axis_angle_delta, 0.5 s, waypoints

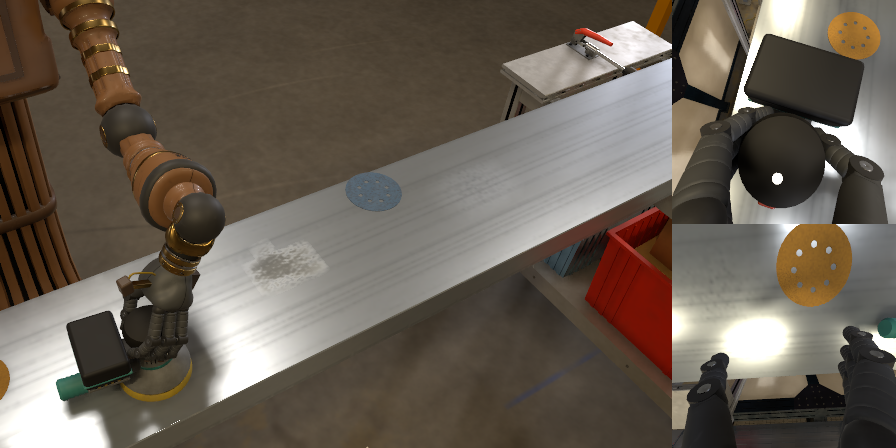R 699 -237 1114, 0 0 -100, 0 100 0, 126, tips 0 -75 145, 23 74 147, 0 74 147, -23 74 147. L 721 73 1102, 8 -52 -85, -99 -13 -1, 52, tips 0 38 144, 23 -20 146, 0 -32 146, -23 -37 146. Camera 1417 -108 2069, -56 44 -71, 55 83 9

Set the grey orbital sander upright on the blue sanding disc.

right position: 0.0 0.1 0.0
left position: 0.0 0.2 1.0; rotation: -0.27 0.96 0.02 0.5; gripper: 3.7; thumb: 0.0 -2.4 -0.5; index: 0.0 1.7 -0.5; middle: 0.0 1.5 -0.3; ring: 0.0 2.1 -0.4
